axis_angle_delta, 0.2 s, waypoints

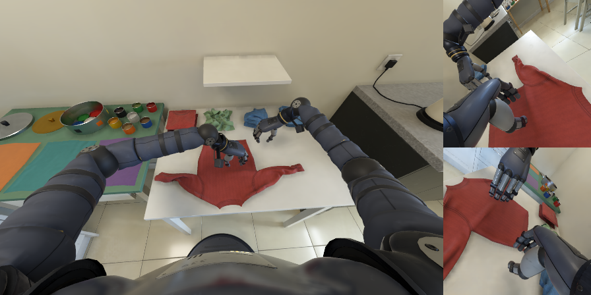R 583 -246 93, -1 0 -100, 10 100 0, 31, tips 15 24 124, 21 70 125, 4 70 125, -13 71 122, -28 73 110. L 452 -85 104, 0 0 -100, -14 99 0, 41, tips 15 -19 125, 21 -75 125, 4 -75 126, -12 -75 122, -28 -78 109. Base. Camera 124 -5 662, 60 -4 -80, -7 -100 0

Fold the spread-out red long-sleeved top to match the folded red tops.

right position: 1.6 2.1 -0.8; rotation: 0.00 -0.81 0.58 0.7; gripper: 3.1; thumb: 0.0 0.0 0.0; index: 0.0 0.0 0.0; middle: 0.0 0.0 0.0; ring: 0.0 0.0 0.0; little: 0.0 0.0 0.0
left position: -1.6 -3.3 -0.8; rotation: -0.05 -0.40 -0.92 1.1; gripper: 4.2; thumb: 0.1 0.1 0.0; index: 0.0 0.0 0.1; middle: 0.0 0.0 0.0; ring: 0.0 0.0 0.0; little: 0.0 0.1 0.0
base: 0.0 0.0 0.0
